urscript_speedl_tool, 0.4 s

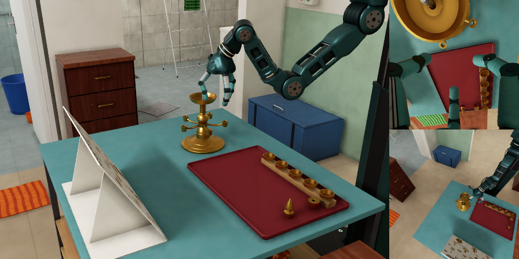R 85 455 1313, -1 100 0, 97 1 -24, 77, tips 0 -51 152, 38 22 152, -39 23 152. Base. Camera 677, 0 40 92, 100 1 0

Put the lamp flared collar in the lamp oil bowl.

speedl(in_tool([-0.182, 0.201, 0.088, 0.00, 0.00, -0.31]), a=5)
rq_move(171)
set_thumb([0.000, 0.040, 0.000])
set_index([-0.014, -0.007, 0.000])
set_middle([0.014, -0.009, 0.000])
set_base([0.000, 0.000, 0.000])
